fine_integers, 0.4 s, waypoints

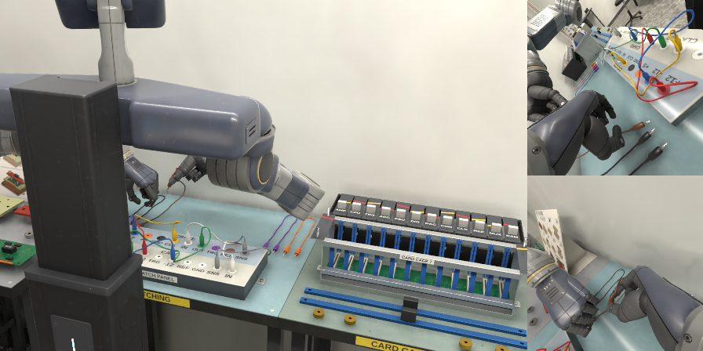R 527 162 129, -42 64 -64, 89 43 -16, 0, tips 14 35 124, 16 55 125, 6 45 63, -10 43 56, -22 42 51. L 462 225 65, 11 -2 -99, 16 99 -1, 6, tips 18 -32 106, 18 -62 108, 6 -43 74, -10 -41 66, -21 -39 59. Base. Camera -829 -551 787, 88 28 -39, 31 -95 1
52730,16169,12852,-12941,-19046,-4083,10,1423,3484,12440,1624,5452,12527,643,4536,6328,-971,4301,5647,-2196,4185,5110,46219,22532,6469,2365,30235,-238,565,1796,-3187,10647,1840,-6166,10812,617,-4338,7374,-1022,-4068,6584,-2126,-3924,5922,0,0,0

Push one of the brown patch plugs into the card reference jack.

52732,16163,12841,-12938,-19044,-4084,35,1829,6443,11144,2221,2717,11033,641,4446,6389,-1061,4270,5692,-2166,4188,5099,45493,22925,4422,165,31441,58,580,1801,-3111,10657,1836,-6144,10810,571,-4324,7351,-1025,-4064,6593,-2090,-3929,5929,-4,-2,0
